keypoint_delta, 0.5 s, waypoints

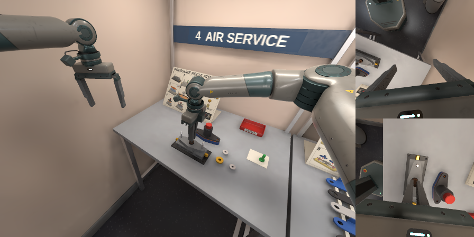R 70 461 456, 0 100 1, 59 0 81, 10. L -304 291 490, 0 100 0, -100 0 7, 128. Base. Camera 1403, 0 60 80, 100 0 0

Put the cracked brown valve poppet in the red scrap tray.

R674492547507500508494500492 L500500500501499500501500500 B500500500
